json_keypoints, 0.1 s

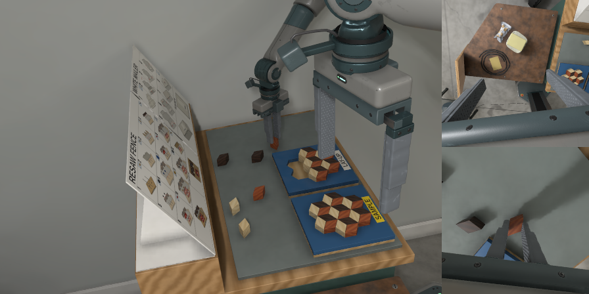R 366 -625 51, 0 0 -100, -96 -29 0, 26. L 646 197 550, 0 0 -100, 0 -100 0, 128. Base. Camera 965 610 955, -26 -79 -56, -91 39 -13
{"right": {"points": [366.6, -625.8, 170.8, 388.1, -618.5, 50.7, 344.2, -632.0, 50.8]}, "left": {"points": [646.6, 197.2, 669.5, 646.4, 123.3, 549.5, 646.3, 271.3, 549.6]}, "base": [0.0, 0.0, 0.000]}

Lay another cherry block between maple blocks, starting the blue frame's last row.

{"right": {"points": [366.5, -624.3, 185.8, 383.2, -619.8, 65.9, 350.4, -628.6, 65.8]}, "left": {"points": [646.7, 197.3, 669.5, 646.5, 123.3, 549.5, 646.4, 271.3, 549.4]}}
